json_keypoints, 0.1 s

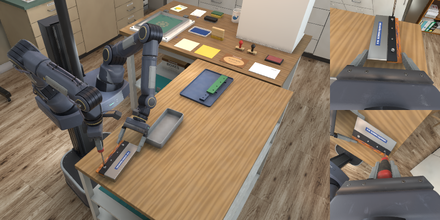R 535 -236 184, 0 1 -100, 81 -59 0, 29. L 504 -82 24, 25 -78 -58, -95 -31 0, 96. Camera 1221 -571 996, -53 53 -66, 71 71 1
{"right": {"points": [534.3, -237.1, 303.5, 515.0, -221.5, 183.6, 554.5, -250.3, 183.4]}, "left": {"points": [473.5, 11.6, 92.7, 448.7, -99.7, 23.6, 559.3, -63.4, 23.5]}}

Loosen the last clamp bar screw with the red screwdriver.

{"right": {"points": [533.6, -237.2, 298.4, 525.1, -232.3, 178.3, 543.3, -240.4, 178.4]}, "left": {"points": [473.5, 11.7, 92.7, 453.1, -98.2, 23.5, 555.1, -64.6, 23.5]}}
